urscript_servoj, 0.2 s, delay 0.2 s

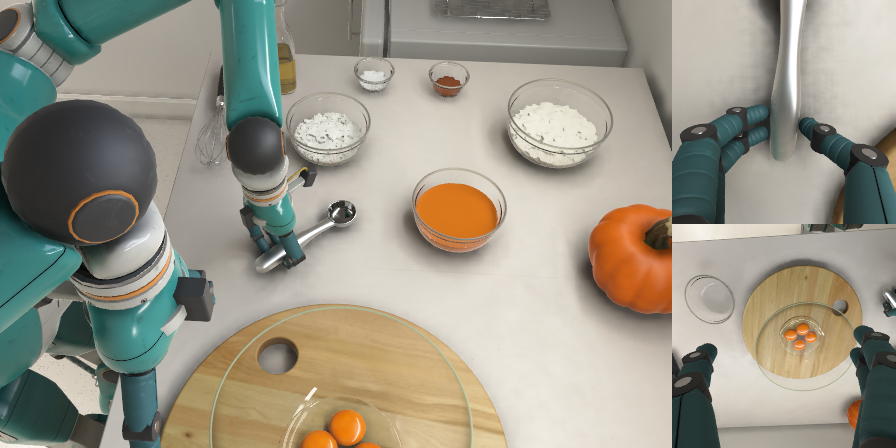R joints 169 80 -112 82 -52 115 124, 426 -315 356, 0 0 -100, 0 100 0, 126, tips 0 -75 146, 12 74 147, -12 74 147. L joints 133 48 -102 108 -74 70 35, 446 48 21, 5 5 -100, 68 -73 0, 29, tips 0 23 145, 12 -23 146, -12 -23 146. Torso joints 417. Camera 565 -531 834, -3 62 -79, 100 6 0
servoj([2.9509, 1.3962, -1.9588, 1.4226, -0.9136, 2.0049, 2.1704]) # right
rq_move(0) # right
set_thumb([0.000, -0.075, 0.146]) # right
set_index([0.012, 0.074, 0.147]) # right
set_middle([-0.012, 0.074, 0.147]) # right
servoj([2.3140, 0.8312, -1.7826, 1.8908, -1.2855, 1.2190, 0.6053]) # left
rq_move(197) # left
set_thumb([0.000, 0.023, 0.145]) # left
set_index([0.012, -0.023, 0.146]) # left
set_middle([-0.012, -0.023, 0.146]) # left
set_torso([0.417])

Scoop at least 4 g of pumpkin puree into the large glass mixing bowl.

rq_move(169) # left
set_thumb([0.000, 0.031, 0.145]) # left
set_index([0.012, -0.029, 0.146]) # left
set_middle([-0.012, -0.029, 0.146]) # left
